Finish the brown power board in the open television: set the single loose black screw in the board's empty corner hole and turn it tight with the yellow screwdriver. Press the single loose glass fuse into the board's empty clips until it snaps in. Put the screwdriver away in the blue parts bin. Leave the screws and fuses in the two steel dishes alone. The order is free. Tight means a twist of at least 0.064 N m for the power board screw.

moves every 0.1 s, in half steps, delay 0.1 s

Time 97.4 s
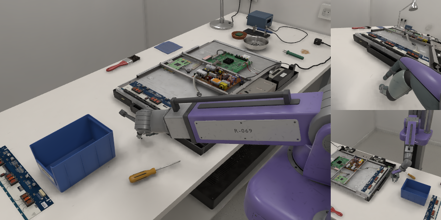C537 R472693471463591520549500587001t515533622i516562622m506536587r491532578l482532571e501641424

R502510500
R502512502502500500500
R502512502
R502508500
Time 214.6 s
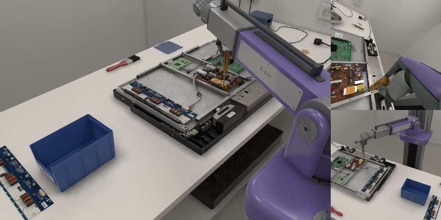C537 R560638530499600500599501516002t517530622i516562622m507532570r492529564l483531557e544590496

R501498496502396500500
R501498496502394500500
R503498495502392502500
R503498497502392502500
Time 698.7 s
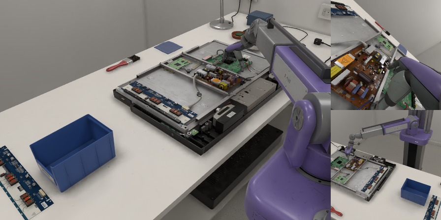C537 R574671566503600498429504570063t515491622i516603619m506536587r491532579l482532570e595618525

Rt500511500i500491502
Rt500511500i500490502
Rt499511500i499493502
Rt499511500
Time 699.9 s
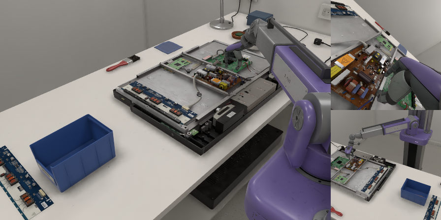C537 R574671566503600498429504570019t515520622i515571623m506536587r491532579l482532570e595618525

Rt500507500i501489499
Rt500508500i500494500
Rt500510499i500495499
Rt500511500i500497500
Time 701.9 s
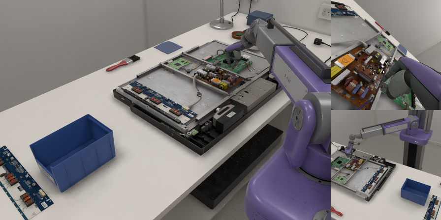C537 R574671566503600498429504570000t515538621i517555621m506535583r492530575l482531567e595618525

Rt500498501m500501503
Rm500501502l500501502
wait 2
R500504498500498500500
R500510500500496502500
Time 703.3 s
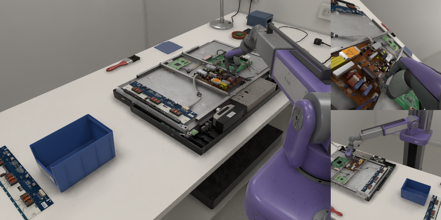C537 R574679566503600498421503562000t515536622i516559622m506536587r492532578l482533570e596625528

hold
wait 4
R500500498500500502500
R500504498
R502504498502498502500
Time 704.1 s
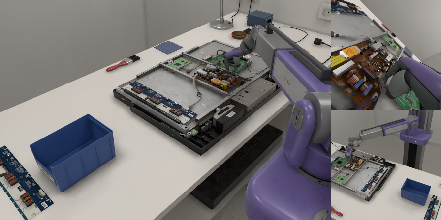C537 R574680566502600498421503562000t515536622i516559622m506536587r492532578l482533570e596625528

R502504498503498503500
R500504498503498503500
R500502498
hold
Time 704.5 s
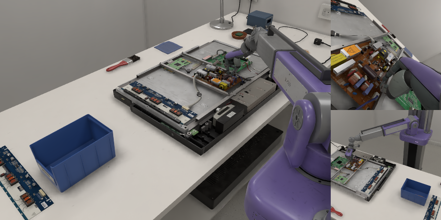C537 R574681566500600500420500561000t515536622i516559622m506536587r492532578l482533570e597627528

hold
R500500498
hold
R500498498
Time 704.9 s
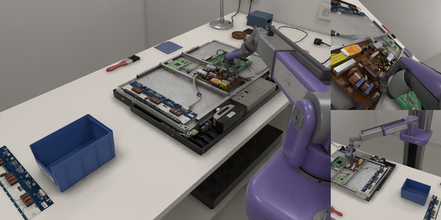C537 R574681566500600500420500561000t515537622i516559622m506536587r492532578l482533570e597627528

hold
hold
hold
hold
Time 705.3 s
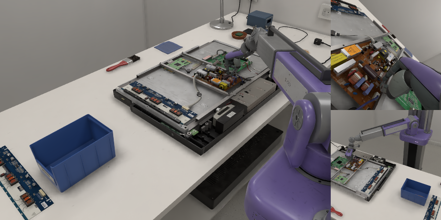C537 R574681566500600500420500561000t515537622i516559622m506536587r492532578l482533570e597627527

hold
hold
hold
hold
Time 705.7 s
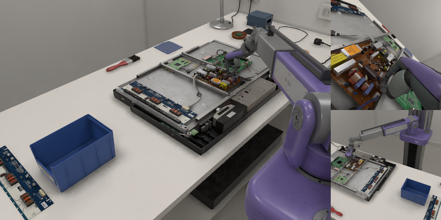C537 R574681566500600500420500561000t515537622i516559622m506536587r492532578l482533570e597627527

hold
hold
hold
hold
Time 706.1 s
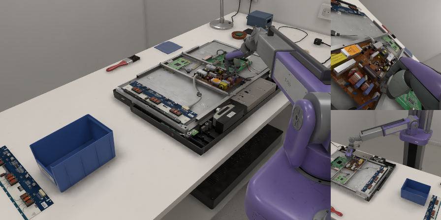C537 R574681566500600500420500561000t515537622i516559622m506536587r492532578l482533570e597627527

hold
hold
hold
hold
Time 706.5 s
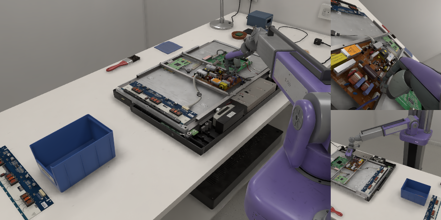C537 R574681566500600500420500561000t515537622i516559622m506536587r492532578l482533570e597627527

hold
hold
hold
R502500498
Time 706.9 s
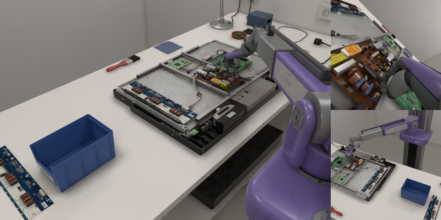C537 R574681566500600500420500561000t515537622i516559622m506536587r492532578l482533570e597627527

hold
R502502498
R500502498
R500498498
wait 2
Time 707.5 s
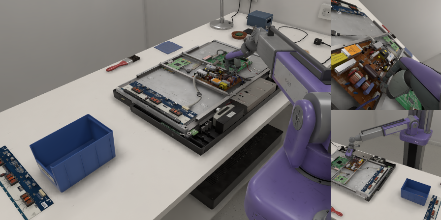C537 R574681566500600500420500561000t515537622i516559622m506536587r492532578l482533570e597627527

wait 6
R500498498500498498500
R500500498497498497500
R500500500497500495500
R498500500497500495500
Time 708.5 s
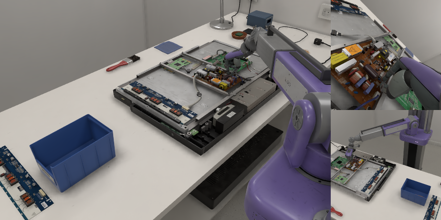C537 R574681566503600498420503560000t515537622i516559622m506536587r492532578l482533570e597626528

R500498498500500502500
hold
hold
hold
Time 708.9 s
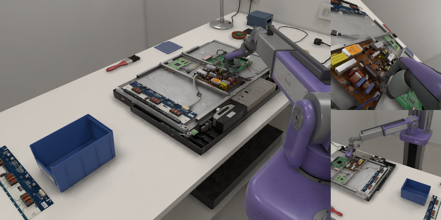C537 R574681566502600498420503560000t515537622i516559622m506536587r492532578l482533570e597626528

hold
hold
R500498500500500498500t499499500
hold
hold
Rt500501500
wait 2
R500498498500500498500
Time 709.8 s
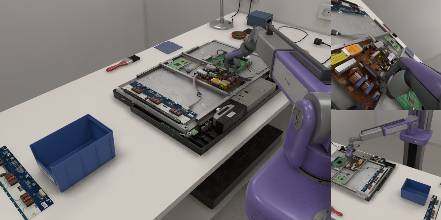C537 R574681566503600498420503560000t515537622i516559622m506536587r492532578l482533570e596626528

R500498498497500495500
R500498498494500493500
R498498500494500493500
R498498500494500493500
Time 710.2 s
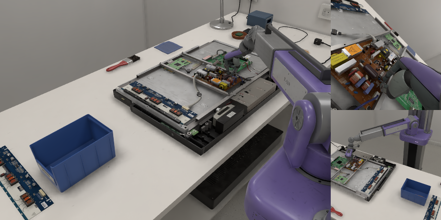C537 R574681566507600495420509560000t515537622i516559622m506536587r492532578l482533570e594625530

R500498500497500495500
hold
R500498498
hold
hold
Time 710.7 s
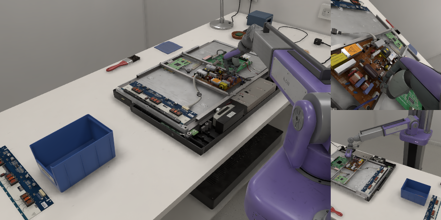C537 R574681566509599493421512560000t515537622i516558622m506536587r492532578l482533570e593625531

hold
hold
hold
R500500498
R500502498
hold
R500498498
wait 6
R502500500
Ri500501500
hold
hold
R500500498
hold
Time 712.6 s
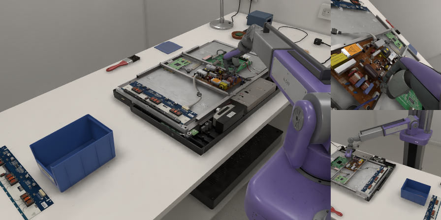C537 R574681566509599493421511560000t515537622i516559622m506536587r492532578l482533570e593625531

hold
Rt500503500i500499500
Rt500505500i500498500
hold
Rt500505500i500496499
Ri501496499
Ri501496499m500499499
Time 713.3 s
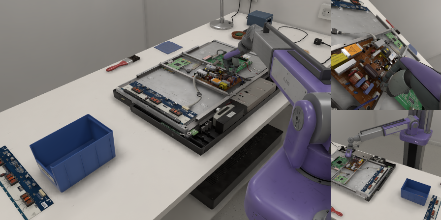C537 R574681566509599493421512560000t515540623i517556621m506537588r492532578l482533570e593625531

Rt501506498i501497499m500499498r500499498l501500500
Rm500498496r500499496l501499498
Rm500498496l501499497
Rt500505498m500498496r500499496l501499497
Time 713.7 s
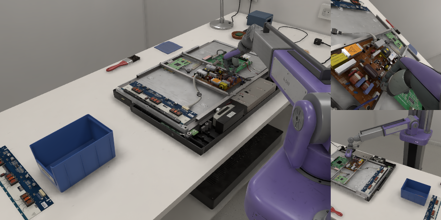C537 R574681566509599493421512560000t515541622i518553620m506537586r492531577l482532569e593625531

Rm500498496r500499496l501500497
hold
Rm501498496r500499497
hold
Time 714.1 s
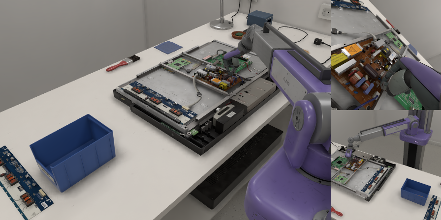C537 R574681566509599493421512560000t515542622i518553620m506536584r492530573l483532565e593625531

hold
R500498500
R500496500m500498498
R500494498m500498498
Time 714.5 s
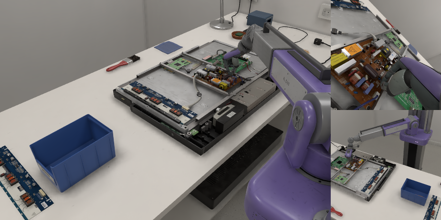C537 R574681566509599493421512560000t516542622i518553620m507536582r492530572l483531565e593624531

R500492498
Rm500498498
hold
R502498498t500502500i499504501m500501505r499502506l500501506
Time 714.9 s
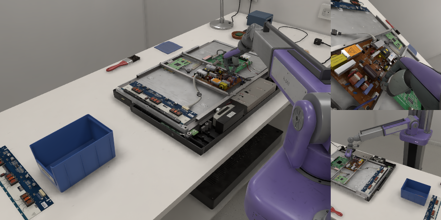C537 R574680566509599493421512560000t515541622i518553620m506535582r492530572l483531565e593624531

Ri499501501
hold
Rt499503499r500500501
Ri500497499
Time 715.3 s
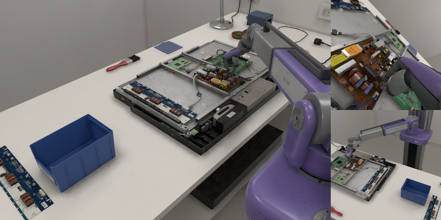C537 R574680566509599493421512560000t516540623i517555621m506537585r491532578l482532570e593624531

Rt500506498m500499500r500499498l501500500
Rm500498498r500499496l501500498
Rm500498497l501499497
Ri500498500m500498496r500499496l501499497
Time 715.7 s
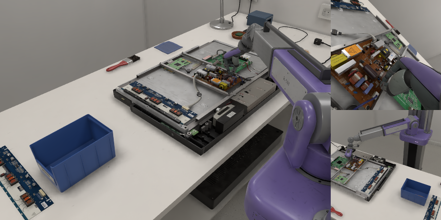C537 R574680566509599493421512560000t516541623i517554620m506536585r491531577l482532569e593624531

Rr500499496l501500497
Rm500498497r500499496l501500498
R500490498t500506498m500498497
R500480498
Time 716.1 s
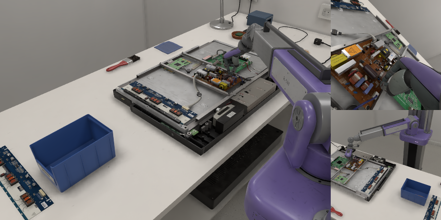C537 R574680566509599493421512560000t516541623i517553620m506536582r492530573l482531565e593623531

R502474500492506500500i501498499
R504476501480514502500
R507478503476518503500
R505482503478516501500i500497499
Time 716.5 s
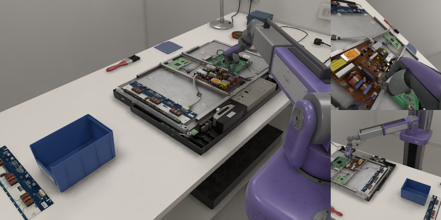C537 R575675566508598484424516563000t516541622i518554620m506535581r492530573l482531565e594619535

R504486501482512500500
R502490500488510501500
R502494500494506501500
hold
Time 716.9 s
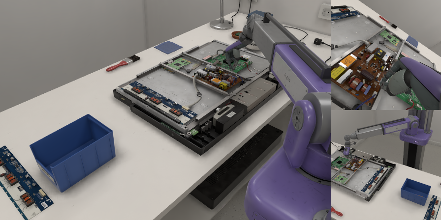C537 R575673566505596472430524568000t516542622i517553620m506535581r492530573l482531565e594617539

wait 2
Rt500503499i500502501
Rt499489503i499517503m500499500r500500499
Rt499471503i498533502m500500502r500501501l500500502
Rt499460502i499542498m500501503r500501503
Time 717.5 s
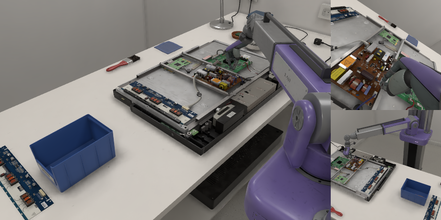C537 R575673566505596471430524568000t516537624i516562622m506535581r492530573l482531565e594617539

Rt501464499m500502505l500501504
Rt500474497m500501503r500501503l500502504
Rt500485497i500509497m500501503r500501503l500501502
Rt499490497m500500501l500501502
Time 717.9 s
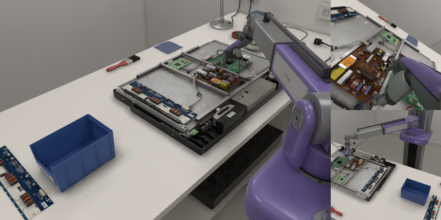C537 R575673566505596472430524568056t515496624i516599620m506536586r492531576l482532569e594617539

Rt500495499
Rt500498499l500500502
hold
hold
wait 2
